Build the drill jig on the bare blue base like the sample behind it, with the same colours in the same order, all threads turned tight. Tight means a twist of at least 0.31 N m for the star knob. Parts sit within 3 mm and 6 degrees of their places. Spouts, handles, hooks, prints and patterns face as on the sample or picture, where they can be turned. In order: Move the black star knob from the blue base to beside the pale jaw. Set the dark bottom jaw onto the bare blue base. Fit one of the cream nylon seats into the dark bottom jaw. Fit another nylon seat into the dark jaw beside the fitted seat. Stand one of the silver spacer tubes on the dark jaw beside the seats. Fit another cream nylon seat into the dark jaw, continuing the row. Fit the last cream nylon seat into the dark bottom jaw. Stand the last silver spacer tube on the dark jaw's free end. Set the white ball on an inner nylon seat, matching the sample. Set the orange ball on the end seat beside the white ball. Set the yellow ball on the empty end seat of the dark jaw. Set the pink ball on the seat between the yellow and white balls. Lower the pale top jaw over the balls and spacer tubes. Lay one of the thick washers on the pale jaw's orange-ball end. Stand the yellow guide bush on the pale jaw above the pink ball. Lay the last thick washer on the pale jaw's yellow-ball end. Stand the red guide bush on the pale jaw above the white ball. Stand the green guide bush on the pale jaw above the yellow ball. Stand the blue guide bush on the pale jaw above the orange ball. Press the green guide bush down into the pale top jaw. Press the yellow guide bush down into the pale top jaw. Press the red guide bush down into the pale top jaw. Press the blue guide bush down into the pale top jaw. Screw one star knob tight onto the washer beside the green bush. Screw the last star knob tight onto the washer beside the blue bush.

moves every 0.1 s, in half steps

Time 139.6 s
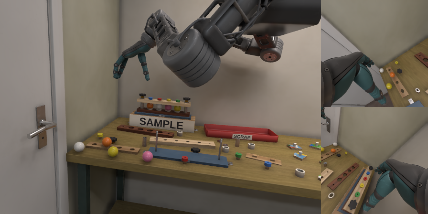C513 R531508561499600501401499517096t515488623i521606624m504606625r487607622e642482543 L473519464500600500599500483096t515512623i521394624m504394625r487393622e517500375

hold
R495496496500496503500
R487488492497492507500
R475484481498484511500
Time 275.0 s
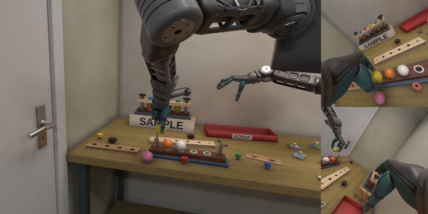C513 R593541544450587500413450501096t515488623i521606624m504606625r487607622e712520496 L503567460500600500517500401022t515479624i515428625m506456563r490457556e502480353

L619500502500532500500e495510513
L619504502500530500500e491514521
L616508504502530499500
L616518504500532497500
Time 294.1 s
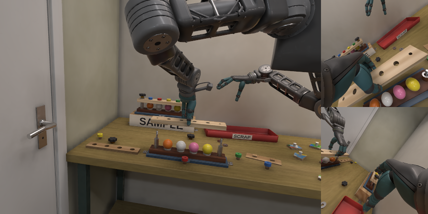C513 R593541543450587501413450501096t515488623i521606624m504606625r487607622e681540474 L532562475500600500482500402048t516486625i522423625m505423625r488423622e494484372

L502508437499506498500
L502518454
L501522477
L500520490
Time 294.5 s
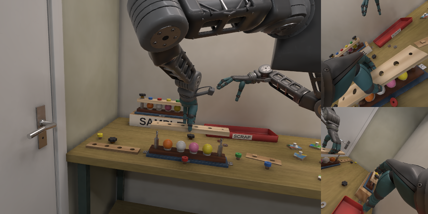C513 R593541543450587501413450501096t515488623i521606624m504606625r487607622e681540474 L533566465500600500479500402048t516486625i522423625m505423625r488423622e497482363

L500516500
L500508500
hold
L500500500
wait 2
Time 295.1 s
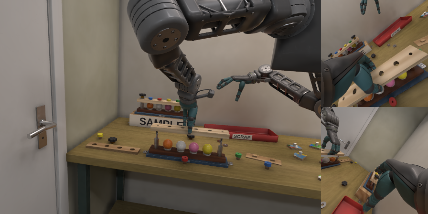C513 R593541544450587501413450501096t515488623i521606624m504606625r487607622e681540474 L533567465500600499480500402048t516486625i522423625m505423625r488423622e497483364

hold
L500500500500500503500
L500502500501498504500
L500506500
L500510500
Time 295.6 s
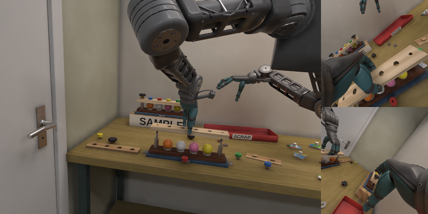C513 R593541544450587501413450501096t515488623i521606624m504606625r487607622e681540474 L533568465498600500480499402048t516486625i522423625m505423625r488423622e497484364

L500512500
L500512500
L500510500
L500506500
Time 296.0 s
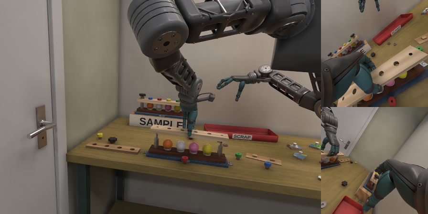C513 R593541543450587501413450501096t515488623i521606624m504606625r487607622e681540474 L533570465498600500480499402048t516486625i522423625m505423625r488423622e497485364

L500502500
hold
hold
L497506495503500498500
L494512492507500495500
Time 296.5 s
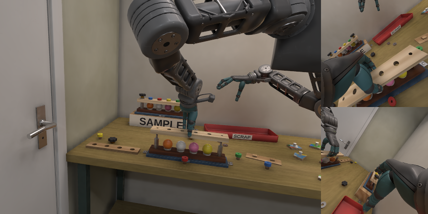C513 R593541544450587501413450501096t515488623i521606624m504606625r487607622e681540474 L532571465499600500480500402048t516486625i522423625m505423625r488423622e497485364

L494516492
L499516496
L502512496
L504506495
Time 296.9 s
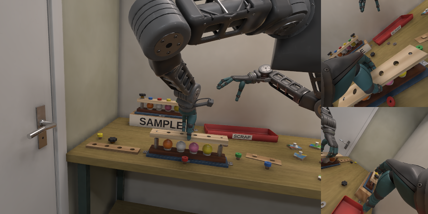C513 R593541544450587501413450501096t515488623i521606624m504606625r487607622e681540474 L532574464500600503481503402048t516486625i522423625m505423625r488423622e498486363

L508502494
L508504494
L504506495
L499510496
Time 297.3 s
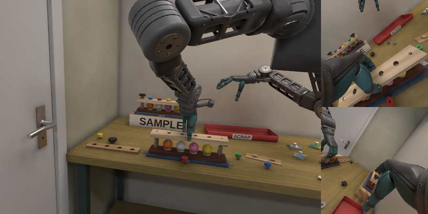C513 R593541544450587501413450501096t515488623i521606624m504606625r487607622e681540474 L533574464500600503481503402048t515486625i521423625m504423625r488423622e498487363

L499512498494500499500e493498515
L500512503491500501500e490500524
hold
L501502502
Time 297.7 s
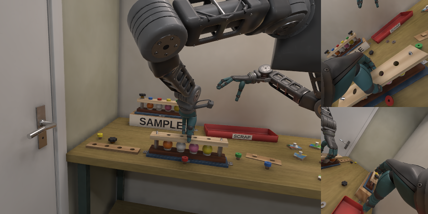C513 R593541544450587501413450501096t515488623i521606624m504606625r487607622e681540473 L533576464500600499481499402048t515486625i522423625m505423625r488423622e497487366

hold
hold
hold
L500502500
L498506501500500503500
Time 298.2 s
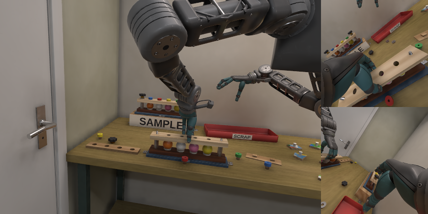C513 R593541544450587501413450501096t515488623i521606624m504606625r487607622e681540473 L533577465500600499481499402048t515486625i522423625m505423625r488423622e497487366

L498506501
L500506500t501464490i499521495m500511497r501506499
L500502500t500487498i499507499m500504499r500502500
Lt500501500i500499500m500499500r500499500
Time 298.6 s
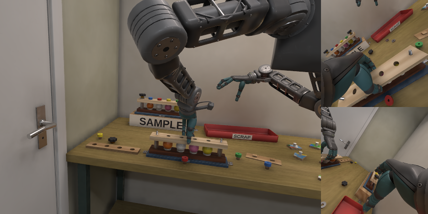C513 R593541544450587501413450501096t515488623i521606624m504606625r487607622e681540473 L532578465499600499481499402050t515487625i521423625m504423625r488423622e497488367

Lt500503500i500497500m500497500r500497500
Lt500504500i501495500m500495500r500495500
Lt500510499i500488500m500488500r500489500
Lt500506500i500492500m500493500r500493500
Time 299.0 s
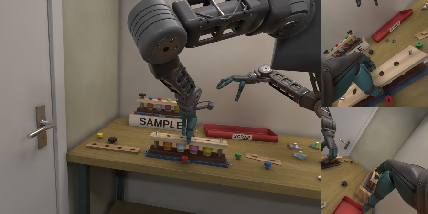C513 R593541544450587501413450501096t515488623i521606624m504606625r487607622e681540473 L532578465499600499481499402061t515492624i522416626m504416625r488417622e497488367

Lt500502500i499497500m500497500
Lt500498500
Lt500497500i500502500
L500498500i500501500
L500484500
L502470503
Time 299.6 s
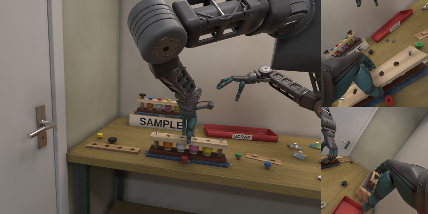C513 R593541544450587501413450501096t515488623i521606624m504606625r487607622e681540473 L532577465499600499481499402065t515493624i521413625m504413625r488413622e497488367

L513466515
L526474530
L542484546
L550494553
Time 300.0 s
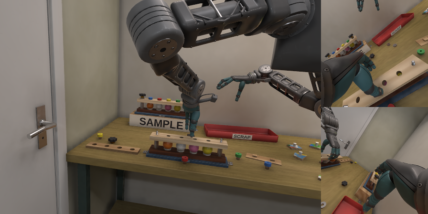C513 R593541544450587501413450501096t515488623i521606624m504606625r487607622e681540473 L537571470499600499481499402065t515493624i521413625m504413625r488413622e496489371

L545502549
L534506537e496524550
L518506519
hold
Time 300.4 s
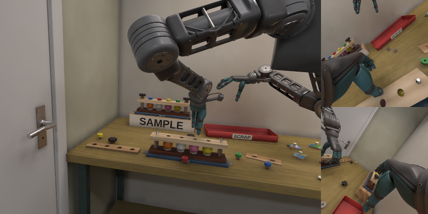C513 R593541544450587501413450501096t515488623i521606624m504606625r487607622e681540474 L544572478499600499481499402065t515493624i521413625m504413625r488413622e495494381

hold
L500500500
hold
Li500499500m500501500
Lt500504501i499494501m500513496r499506499
Lt500511500i497487500m500534479r500528489
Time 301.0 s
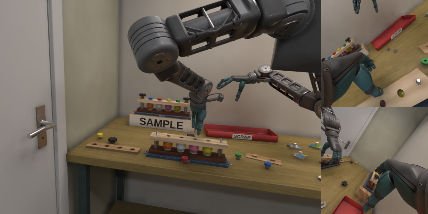C513 R593541544450587501413450501096t515488623i521606624m504606625r487607622e681540474 L544572478499600499481499402065t515494625i521411626m504417625r488414622e495494381

Lt500516499i495485498m501539461r502544466
Lt500514498i496488497m502527460r503536450
Li497494498r502516458
Lm501503490
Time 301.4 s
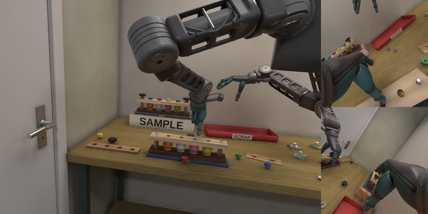C513 R593541544450587501413450501096t515488623i521606624m504606625r487607622e681540474 L544572478499600499481499402070t515511623i516395624m506457581r490460572e495494381

Lm500500494
Lt500501500
Lm500499497
L503496505t500487501i500515502
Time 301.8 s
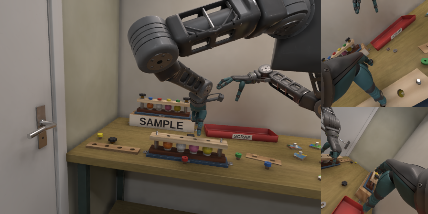C513 R593541544450587501413450501096t515488623i521606624m504606625r487607622e681540474 L544572478499600499481499402072t515512623i515395623m506456575r490460566e495494381

L514488517500502497500t500488502i500519497
L529480534499504496500t500488500i500516494
L546484555498506494500t500491496i501513483
L564492573499508491500t500489488i501511486e503522594
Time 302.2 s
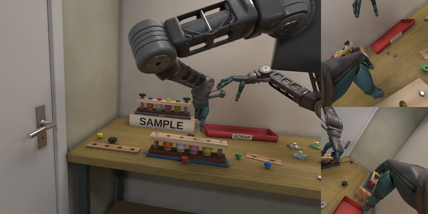C513 R593541543450587501413450501096t515488623i521606624m504606625r487607622e681540474 L548570482501600499479499402048t515498624i515415619m506456574r490460566e494495388

L574500585497508490500t500488483i501509491e511528610
L576508586497508490500t500490486i500503498e520528611
L574518585497506490500t500496498i501502500e531532606
L575528582499506488500t500493501i501509497m500500498r500500498e538532598
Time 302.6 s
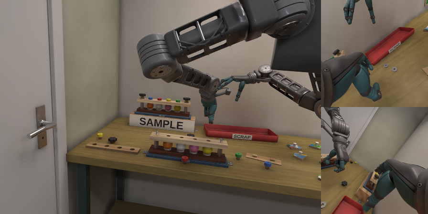C513 R593541544450587501413450501096t515488623i521606624m504606625r487607622e681540474 L563570498508600497474499404028t516484608i516426608m506456574r490460566e498501410

L570542578499508488500t501497498i500501500m500501500r501500500
L561556569497508490500t501500497m500500501r500500501
L548570554497506490500t500502497m500500501r500500501
L534576537499506491500t500500499
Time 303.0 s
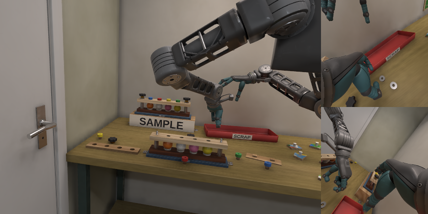C513 R593541544450587501413450501096t515488623i521606624m504606625r487607622e681540474 L578581515516598494469499405025t516482607i517427607m506456575r490460566e507508426

L518572519500506493500t500498499
L506560508501504494500
L501544502499502496500
L500530500
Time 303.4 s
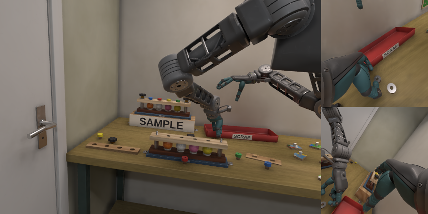C513 R593541543450587501413450501096t515488623i521606624m504606625r487607622e681540474 L580593517520598493466500406023t516480606i517427608m506456575r490460566e513512430

L500516500
L500508500
L500502500
hold
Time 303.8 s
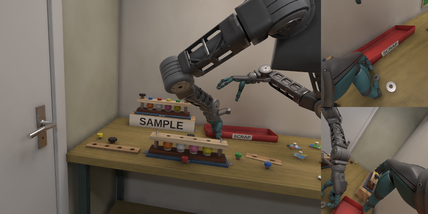C513 R593541544450587501413450501096t515488623i521606624m504606625r487607622e681540474 L580596517521598492466500406023t516479606i517427608m506456575r490460566e513513430

hold
L501514502
L501526502500500497500t501495500i501505500
L503528500
L500520500i501505500
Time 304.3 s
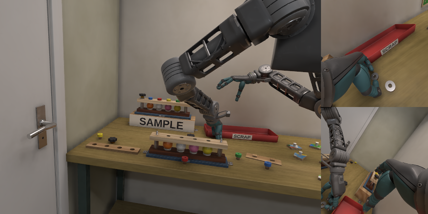C513 R593541543450587501413450501096t515488623i521606624m504606625r487607622e681540474 L581599518522597493465501406017t517476606i517431608m506456575r490460566e515515431

L498514501i500505500
Lt500499500i500505500
Lt500498500i500505500
Lt500497500i500505500
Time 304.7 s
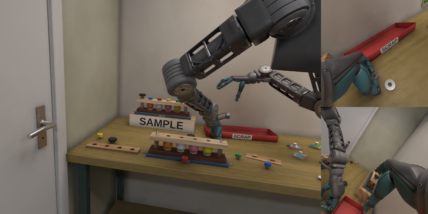C513 R593541544450587501413450501096t515488623i521606624m504606625r487607622e681540474 L580601518522597493466501406012t517474606i518437608m506457574r490460566e516515431

L500500500t500496500i500505500
Lt500499500i500501500
L500502500t500497499i501503498m500500498r500500498
Lt500494497i501506496m500500497r500500497
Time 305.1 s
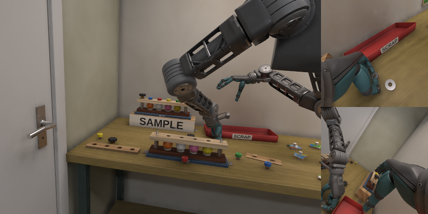C513 R593541544450587501413450501096t515488623i521606624m504606625r487607622e681540474 L580601518522597493466501406010t518472606i518437608m506456573r490460565e516515431

Lt500493497i501508496m500500497r500500497
Lm500500497r500500497
Lm500500497r500500497
L500490500t500495497m500500497r500500497
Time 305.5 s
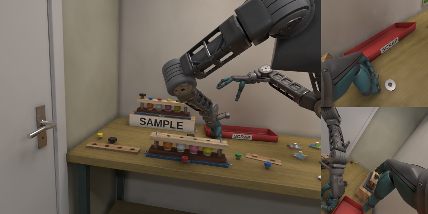C513 R593541544450587501413450501096t515488623i521606624m504606625r487607622e681540474 L580601518522597493466501406009t518471607i518437608m506456569r490460561e516515431

L499470498e486482500
L492440496500502500500i502509495m500500497r500499497
L481416491
L465406481498504501500t499495497m500500497r500499497
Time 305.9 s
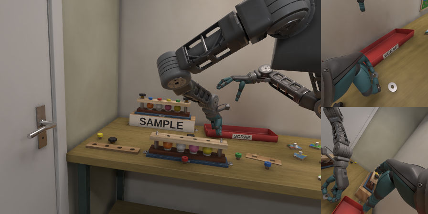C513 R593541544450587501413450501096t515488623i521606624m504606625r487607622e681540473 L578588517522597493465501406009t518471607i518437608m506456566r490459558e511510430

L448408471500504500500
L431420461500506500500m500499498r500499499
L419432454
L411446450497506500500
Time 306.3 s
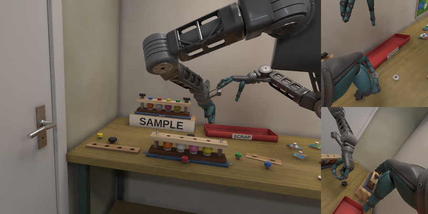C513 R593541544450587501413450501096t515488623i521606624m504606625r487607622e681540473 L564573509521598492462501408010t518471607i518437608m506455564r490458556e499498420

L406458446e456442428
L404470443499506498500e466450424
L402478442500506500500
L401482443
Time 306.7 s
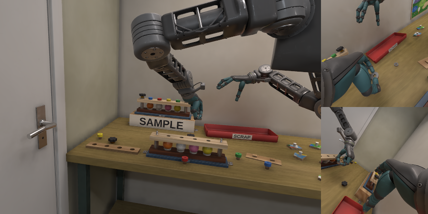C513 R593541544450587501413450501096t515488623i521606624m504606625r487607622e681540474 L545567497520598491458501409010t518471607i518437608m506455564r490458556e492488404

L399488444498504501500
L399492444498506501500
L399496444500506500500
L401498443499506498500
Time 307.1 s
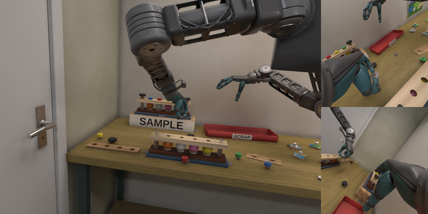C513 R593541544450587501413450501096t515488623i521606624m504606625r487607622e681540474 L525565486520598491455501411010t518471607i518437608m506455564r490458556e491486388

L400504441e505492445
L403506446500506500500e504490458
L411510450
L427516459500504500500
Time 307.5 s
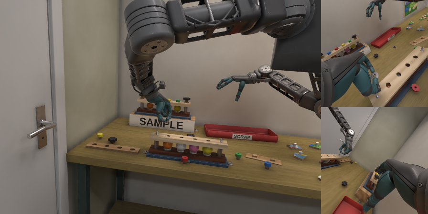C513 R593541543450587501413450501096t515488623i521606624m504606625r487607622e681540474 L508566476520597490453501412010t518471607i518437608m506455564r490458556e492485379

L444526466498504501500
L463530479
L483530490
L497522500
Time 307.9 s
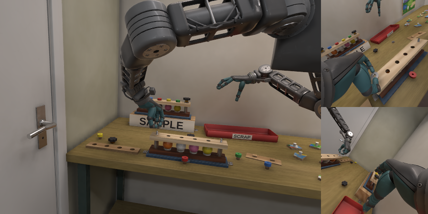C513 R593541543450587501413450501096t515488623i521606624m504606625r487607622e681540474 L500572471520597489451500413010t518471607i518437608m506455564r490458556e493487377

L501514502
hold
hold
hold
L500504500496500501500
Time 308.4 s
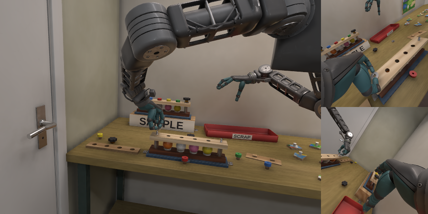C513 R593541544450587501413450501096t515488623i521606624m504606625r487607622e681540474 L500573471519598489451500413010t518471607i518437608m506455564r490458556e493488378

L497506500491500501500
L497508500
L500506500
L502508499
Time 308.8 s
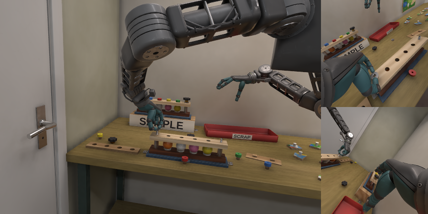C513 R593541544450587501413450501096t515488623i521606624m504606625r487607622e681540474 L499574471519597486451496413010t518471607i518437608m506455564r490458556e493488380

L500508500
L500508500
L500506500
L500504500
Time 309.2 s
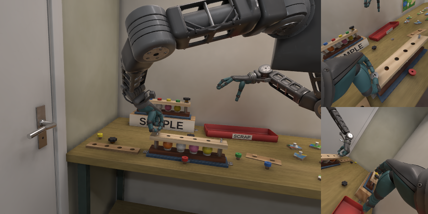C513 R593541543450587501413450501096t515488623i521606624m504606625r487607622e681540474 L499576471519597485451496413010t518471607i518437608m506455564r490458556e493489380

hold
hold
hold
L500508500
L500514500
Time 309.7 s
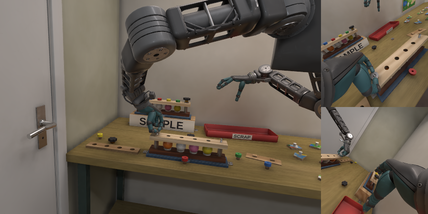C513 R593541544450587501413450501096t515488623i521606624m504606625r487607622e681540474 L499577471519597485451496413010t518471607i518437608m506455564r490458556e493489380

L500516500
L501510502t499496498i501507497m500500499r500499499
L500506500t499499499i500502499r500499500
Lt500501500i500499500m500500501r500501500
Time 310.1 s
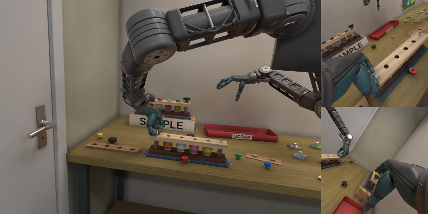C513 R593541543450587501413450501096t515488623i521606624m504606625r487607622e681540474 L499578471519597486451497413010t518471607i518437608m506455563r490457556e494490381

Lt500504501i500497500m500500501r500501501
Lt500506500i500494500
Lt499507501i499492500m500501504r500501504
Lt499503499m500500506r500501505
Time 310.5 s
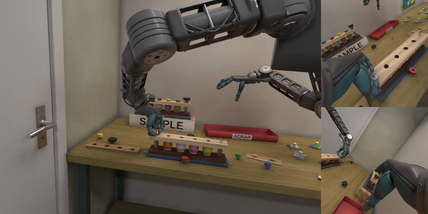C513 R593541544450587501413450501096t515488623i521606624m504606625r487607622e681540474 L499579471519597486451497413018t518477607i518431608m506456565r490458558e494490381

Lm500500506r500501506
Li499499500m500500506r500501505
Lr500501504
L500496500
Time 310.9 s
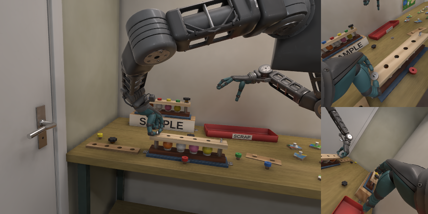C513 R593541544450587501413450501096t515488623i521606624m504606625r487607622e681540474 L499579471519597486451497413020t517478606i517429608m506456573r490460565e494490381

L500484500m500500501
L497472502m500500501
L481472508e495486506
L466482517e493492522
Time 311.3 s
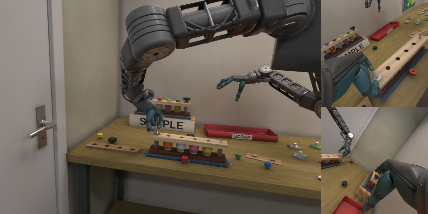C513 R593541543450587501413450501096t515488623i521606624m504606625r487607622e681540474 L497574472519597486451497413020t517478606i517428608m506456574r490460566e493488381

L445492526e493502539
L436500531
L439504528
L455508522
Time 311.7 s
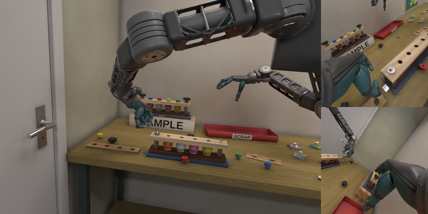C513 R593541544450587501413450501096t515488623i521606624m504606625r487607622e681540474 L486574477519597486451497413020t517478606i517428608m506456574r490460566e492490388

L475506513
hold
hold
hold
Lt500500501i500499502m500500501
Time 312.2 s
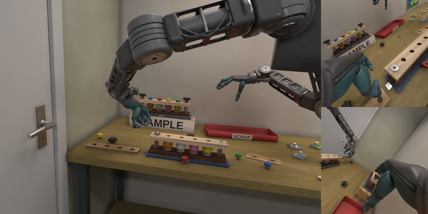C513 R593541544450587501413450501096t515488623i521606624m504606625r487607622e681540474 L484574478519597486451497413020t517478606i517428608m506456574r490460566e492491391

Lt501505508i500492510m499499511
Lt502517516i501479516m499491531
Lt500528515i505472513m499463546
Lt499528508m501441537
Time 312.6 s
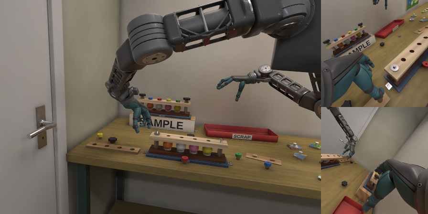C513 R593541544450587501413450501096t515488623i521606624m504606625r487607622e681540474 L484574478519597486451497413054t518494622i518406624m505446608r490460566e492491391

Lt497517501m501456517
Li503496499m501473502
Lt498502499m500489499
Lm500493500
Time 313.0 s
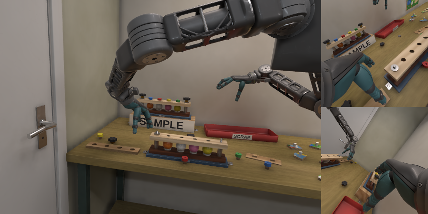C513 R593541544450587501413450501096t515488623i521606624m504606625r487607622e681540474 L484574478519597486451497413096t515511623i523395624m506395625r490460566e492491391

Li501499500
L498500501t500488501i501509501m500508500
L491494504498492501500t500482502i500516501m500512500
L480486509500484503500t500484501m500512500
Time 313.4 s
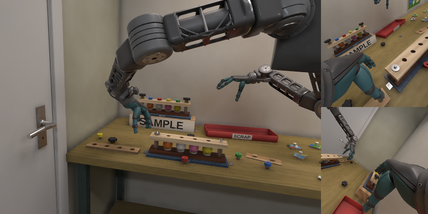C513 R593541544450587501413450501096t515488623i521606624m504606625r487607622e681540474 L483574479519597486454496411078t515498624i524407625m506403625r490460566e492491391

L464484515499472506500t500487500i500512500m500512500
L453488521500466507500t500487500i500513500m500512500
L447492525500462510500t500487500i500512500m500512500e497488502
L445494526501460509500t500495500i500511500m500512500e494484509
